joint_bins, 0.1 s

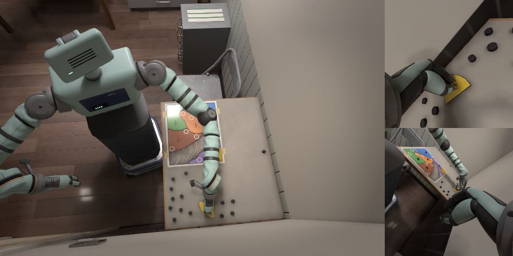R joints 59 71 -17 118 142 -103 19, 401 -198 283, 0 1 -100, 27 96 0, 15, tips 13 25 105, 18 53 105, 3 54 105. L joints 58 47 -44 67 77 -62 25, 657 266 24, 0 0 -100, -95 30 0, 0, tips 13 -33 103, 17 -45 105, 3 -46 104. Torso joints 252. Base. Camera 648 151 1137, -33 17 -93, 36 93 4

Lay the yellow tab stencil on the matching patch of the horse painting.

128 128 128 128 128 128 128 48 128 128 128 128 128 128 128 128 128 130 130 129 130 130 124 130 0 128 128 128 128 128 128 128 128 128 128 128 128 128
